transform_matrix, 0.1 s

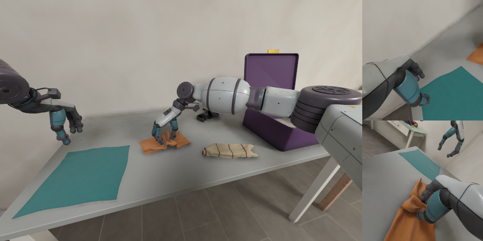R 814 -103 821, 1 1 -100, -6 100 1, 31, tips 21 33 153, 30 85 155, 6 84 155. L 790 258 935, 1 0 -100, -100 6 -1, 56, tips 21 -20 153, 30 -96 155, 5 -96 155. Base. Head -16 28. Camera 278 -25 1209, 85 -25 -46, -28 -96 0
right matrix: -0.998 -0.057 0.008 0.814 -0.057 0.998 0.010 -0.103 -0.009 0.010 -1.000 0.821; gripper: 0.031; thumb: 0.021 0.033 0.153; index: 0.030 0.085 0.155; middle: 0.006 0.084 0.155
left matrix: -0.062 -0.998 0.010 0.790 -0.998 0.062 0.003 0.258 -0.003 -0.010 -1.000 0.935; gripper: 0.056; thumb: 0.021 -0.020 0.153; index: 0.030 -0.096 0.155; middle: 0.005 -0.096 0.155
base: 0.000 0.000 0.000
head: -0.281 0.485

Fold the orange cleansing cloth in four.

right matrix: -0.998 -0.057 0.008 0.815 -0.057 0.998 0.011 -0.105 -0.009 0.010 -1.000 0.814; gripper: 0.020; thumb: 0.022 0.043 0.151; index: 0.029 0.078 0.153; middle: 0.006 0.080 0.154
left matrix: -0.062 -0.998 0.008 0.791 -0.998 0.062 0.003 0.258 -0.004 -0.008 -1.000 0.934; thumb: 0.021 -0.019 0.153; middle: 0.006 -0.097 0.155
